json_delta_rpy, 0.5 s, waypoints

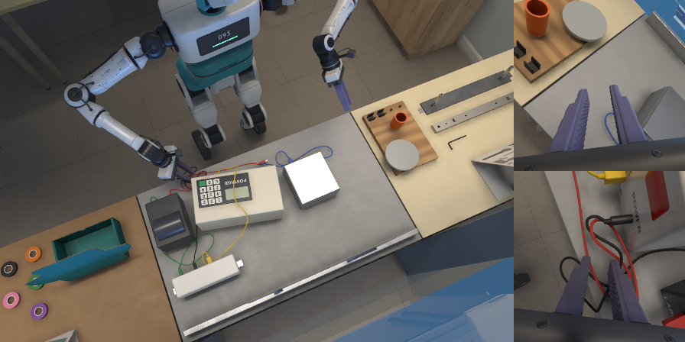R 417 -334 35, 24 33 -91, 82 -57 1, 26. L 512 332 214, 68 14 -72, 62 -63 46, 30. Base. Camera 993 -302 1458, -31 15 -94, 47 88 -1

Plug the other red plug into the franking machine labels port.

{"right": {"position": {"x": 7.2, "y": 99.8, "z": 35.9}, "rotation": {"roll": -4.8, "pitch": -7.5, "yaw": 10.6}, "grip": 0.15}, "left": {"position": {"x": 0.4, "y": -0.9, "z": 0.1}, "rotation": {"roll": -0.1, "pitch": 0.0, "yaw": -0.5}}, "base": {"forward": -0.3, "left": 0.0, "turn_left": 0.0}}
